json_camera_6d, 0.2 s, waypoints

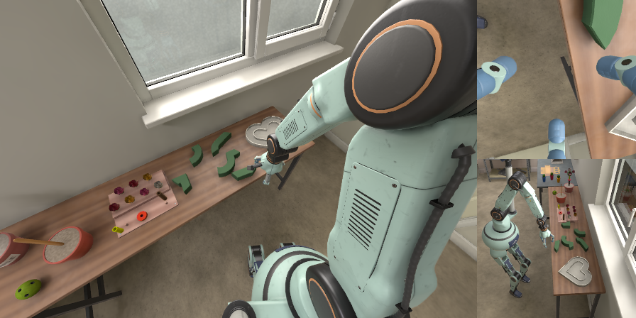R 126 57 714, -3 42 91, 20 -89 41, 80, tips 0 -48 147, 41 24 147, -41 24 147. Base. Camera 763, 0 -53 -84
{"arm": {"position": [0.126, 0.057, 0.714], "rotation": [-0.980, -0.192, 0.057, 0.198, -0.888, 0.415], "gripper": 0.080, "thumb": [0.000, -0.048, 0.147], "index": [0.041, 0.024, 0.147], "middle": [-0.041, 0.024, 0.147]}, "base": [0.000, 0.000, 0.000]}

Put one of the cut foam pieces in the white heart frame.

{"arm": {"position": [0.126, 0.057, 0.714], "rotation": [-0.980, -0.191, 0.057, 0.198, -0.888, 0.415], "gripper": 0.080, "thumb": [0.000, -0.048, 0.147], "index": [0.042, 0.024, 0.147], "middle": [-0.042, 0.024, 0.147]}, "base": [0.006, -0.007, 0.028]}
